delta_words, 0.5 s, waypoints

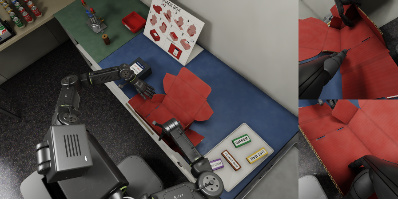R -54 1087 309, -43 84 -33, 38 50 78, 81, tips 13 -7 103, 17 88 105, 4 92 104, -12 90 102, -24 88 86. L -181 1099 575, -7 100 3, -88 -7 47, 25, tips 47 -87 62, 21 -121 81, 4 -129 86, -15 -121 82, -34 -105 70. Base. Camera 1979, -11 90 43, 99 12 0

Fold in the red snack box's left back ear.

R left 1 down 8 near 3 tipnear 1 tipleft 2 close 1t499502501i500502500m498499501r498511497l500500500 L right 38 down 15 near 69 tipaway 1 ccw 3 tipleft 3 close 1t500500500i504499499m500500500r500500500l500500500 B500500500
